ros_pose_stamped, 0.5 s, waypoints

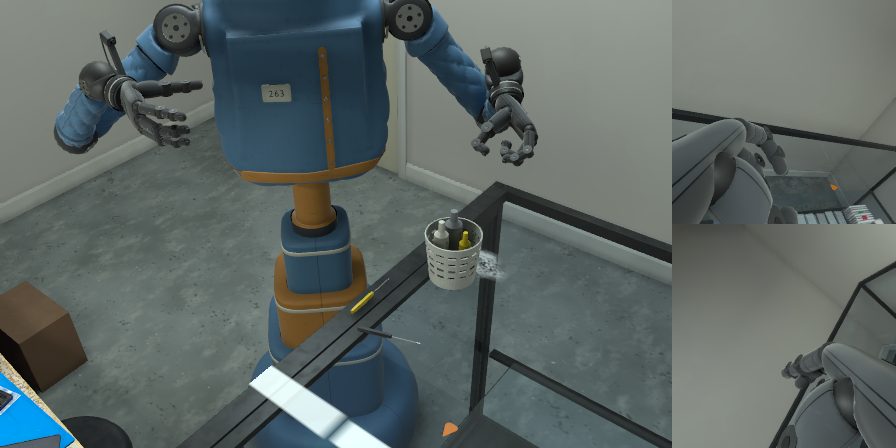R 454 -180 1426, 13 99 -2, 99 -13 -10, 96, tips 17 -13 122, 29 106 124, 6 107 125, -18 107 121. L 468 349 1270, 57 -64 -52, -70 -70 10, 19, tips 17 -21 108, 26 -69 109, 6 -44 75, -13 -40 67. Camera 1527 41 1934, -81 1 -59, 6 100 -6
right_pose: {position: {x: 0.4543, y: -0.1803, z: 1.4258}, orientation: {x: -0.561, y: -0.443, z: -0.500, w: 0.489}}
right_gripper: {position: 0.0960}
right_thumb: {thumb_x: 0.0168, thumb_y: -0.0127, thumb_z: 0.1219}
right_index: {index_x: 0.0291, index_y: 0.1059, index_z: 0.1235}
right_middle: {middle_x: 0.0056, middle_y: 0.1070, middle_z: 0.1246}
right_ring: {ring_x: -0.0180, ring_y: 0.1068, ring_z: 0.1211}
left_pose: {position: {x: 0.4676, y: 0.3491, z: 1.2703}, orientation: {x: 0.813, y: -0.311, z: 0.436, w: 0.227}}
left_gripper: {position: 0.0185}
left_thumb: {thumb_x: 0.0172, thumb_y: -0.0214, thumb_z: 0.1078}
left_index: {index_x: 0.0260, index_y: -0.0690, index_z: 0.1091}
left_middle: {middle_x: 0.0056, middle_y: -0.0438, middle_z: 0.0753}
left_ring: {ring_x: -0.0131, ring_y: -0.0400, ring_z: 0.0667}

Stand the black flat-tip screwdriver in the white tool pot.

right_pose: {position: {x: 0.4543, y: -0.1803, z: 1.4258}, orientation: {x: -0.560, y: -0.444, z: -0.500, w: 0.488}}
left_pose: {position: {x: 0.5108, y: 0.2732, z: 1.2058}, orientation: {x: 0.835, y: -0.429, z: 0.294, w: 0.179}}
left_gripper: {position: 0.0151}
left_thumb: {thumb_x: 0.0173, thumb_y: -0.0242, thumb_z: 0.1075}
left_index: {index_x: 0.0260, index_y: -0.0680, index_z: 0.1091}
left_middle: {middle_x: 0.0056, middle_y: -0.0439, middle_z: 0.0743}
left_ring: {ring_x: -0.0131, ring_y: -0.0400, ring_z: 0.0675}
